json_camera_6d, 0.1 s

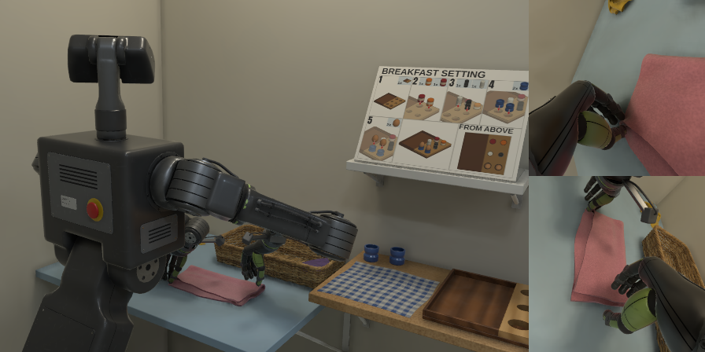R -33 299 1508, -3 97 24, -60 -21 77, 35, tips 15 22 124, 21 71 125, 4 72 125, -12 71 122, -28 73 109. L -297 322 1626, -28 95 12, 51 26 -82, 6, tips 15 -37 124, 21 -57 125, 4 -58 125, -12 -53 122, -28 -55 109. Base. Camera 707, 2 -97 -23
{"right": {"position": [-0.033, 0.299, 1.508], "rotation": [-0.800, 0.118, -0.588, -0.599, -0.210, 0.773], "gripper": 0.035, "thumb": [0.015, 0.022, 0.124], "index": [0.021, 0.071, 0.125], "middle": [0.004, 0.072, 0.125], "ring": [-0.012, 0.071, 0.122], "little": [-0.028, 0.073, 0.109]}, "left": {"position": [-0.297, 0.322, 1.626], "rotation": [0.812, 0.168, 0.559, 0.511, 0.259, -0.820], "gripper": 0.006, "thumb": [0.015, -0.037, 0.124], "index": [0.021, -0.057, 0.125], "middle": [0.004, -0.058, 0.125], "ring": [-0.012, -0.053, 0.122], "little": [-0.028, -0.055, 0.109]}, "base": [0.000, 0.000, 0.000]}

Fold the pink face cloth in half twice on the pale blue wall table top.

{"right": {"position": [-0.033, 0.299, 1.508], "rotation": [-0.800, 0.119, -0.588, -0.599, -0.209, 0.773], "gripper": 0.027, "thumb": [0.015, 0.024, 0.124], "index": [0.021, 0.069, 0.125], "middle": [0.004, 0.071, 0.125], "ring": [-0.012, 0.066, 0.122], "little": [-0.027, 0.069, 0.109]}, "left": {"position": [-0.297, 0.318, 1.625], "rotation": [0.824, 0.163, 0.542, 0.496, 0.254, -0.830], "gripper": 0.016, "thumb": [0.015, -0.030, 0.124], "index": [0.021, -0.063, 0.125], "middle": [0.004, -0.063, 0.125], "ring": [-0.012, -0.063, 0.122], "little": [-0.028, -0.062, 0.109]}, "base": [0.000, 0.000, 0.000]}
